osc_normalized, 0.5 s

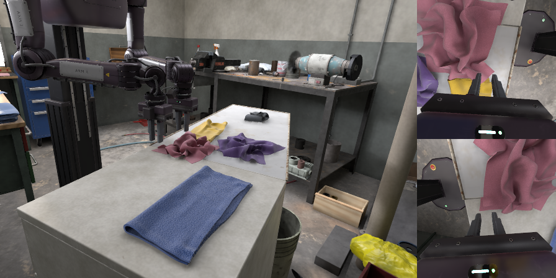R 383 -49 852, 0 0 -100, 100 -1 0, 24. L 394 103 853, 0 1 -100, -100 1 0, 24. Base. Camera 917 -719 1160, -42 84 -34, 89 46 4

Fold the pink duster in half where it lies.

[0.003, 0.007, -0.172, 0.000, 0.000, 0.000, 0.56, 0.002, 0.003, -0.175, 0.000, 0.000, 0.000, 0.57, 0.000, 0.000, 0.000]
